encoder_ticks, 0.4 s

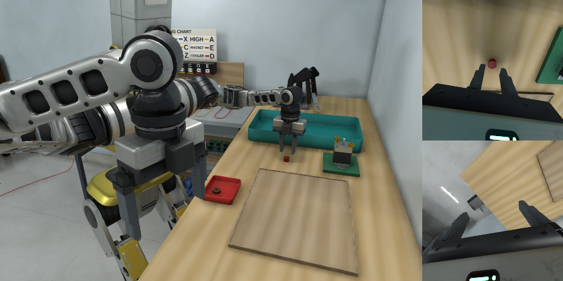R joints 125 44 -100 83 -67 107 -141, 462 -257 1099, 0 0 -100, 0 100 0, 110. L joints -43 61 53 123 75 -105 -67, 250 467 850, 1 0 -100, 97 24 1, 33. Torso joints 337. Base. Camera 758 -473 1369, -63 65 -42, 73 68 -3
3465,2553,905,2987,1284,3265,448,110,1555,2742,2645,3445,2899,854,1285,33,337,0,0,2048

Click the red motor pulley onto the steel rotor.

3466,2552,905,2987,1284,3265,448,110,1553,2738,2635,3445,2890,864,1287,33,337,0,0,2048
